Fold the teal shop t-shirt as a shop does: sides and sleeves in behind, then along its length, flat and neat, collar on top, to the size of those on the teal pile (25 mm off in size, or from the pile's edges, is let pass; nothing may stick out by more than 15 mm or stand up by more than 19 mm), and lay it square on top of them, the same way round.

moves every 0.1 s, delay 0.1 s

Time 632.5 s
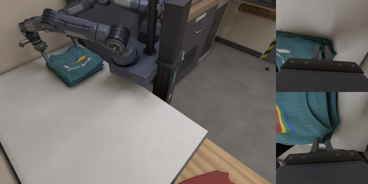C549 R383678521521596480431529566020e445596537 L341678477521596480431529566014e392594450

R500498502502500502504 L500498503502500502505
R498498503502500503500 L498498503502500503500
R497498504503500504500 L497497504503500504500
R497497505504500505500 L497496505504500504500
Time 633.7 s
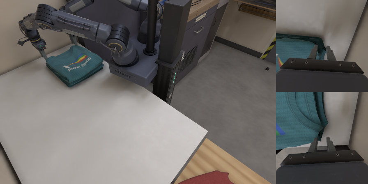C549 R377674526502600498428503569030e448584535 L335674482502600498428502569030e393585441

R504480498501500501512 L504480498501500501512
R508478494 L508479494
R512478490500500500512 L513479490500500500517
R516481487 L516480487
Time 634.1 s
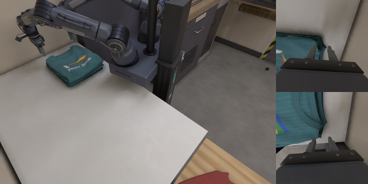C549 R378666525500600500428500569042e450577534 L336667481500600501428499569042e396579437

R518485486 L518484485
R518489485 L517489485
R516493487 L516493487
R510497492 L510496492
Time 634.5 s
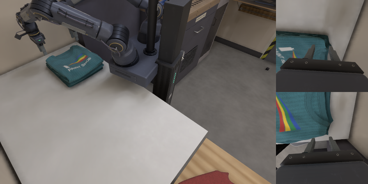C549 R384660519500600500428500569048e455568533 L343660475499600501428499569048e400570431

R505498498500500500503 L505498497500500500503
hold
hold
hold
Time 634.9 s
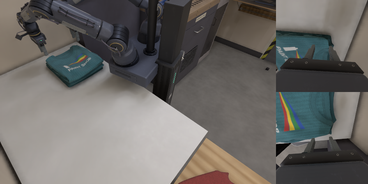C549 R386659517500600500428500569051e456566532 L345659473500600501428499569049e402567428

hold
hold
R505499496 L505499497
R509499493 L509499493
R512499490 L512498490
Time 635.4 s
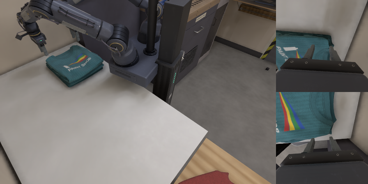C549 R387659516500600500428500569051e456565532 L346659472500600501428499569051e402567428

R514499488 L514498489499500500500
R516499487 L515498488
R516499487 L516498488
R517498486 L517499487
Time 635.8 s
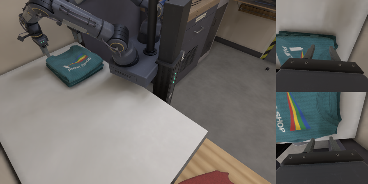C549 R392659511500600500428500569051e458562530 L351659468500600500428500569051e405563424

R517498486 L516499486
R516499487 L516498487
R514499488 L515498489
R513499490 L513498490
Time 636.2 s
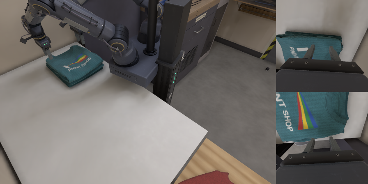C549 R399659505500600500428500569051e461558528 L357659462500600500428500569051e409559420

R511499492 L511499492
R507499495 L507499496
L503499499
hold
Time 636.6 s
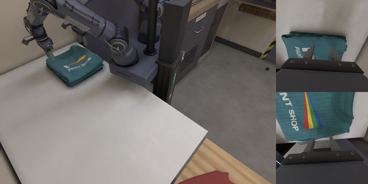C549 R403659502500600500428500569051e463556526 L361659458500600500428500569051e412556418

hold
hold
R509500500498500502500 L502500494501500499500
R517501500496500503504 L504501487502500497503
R523503500495500504500 L505502482503500497500
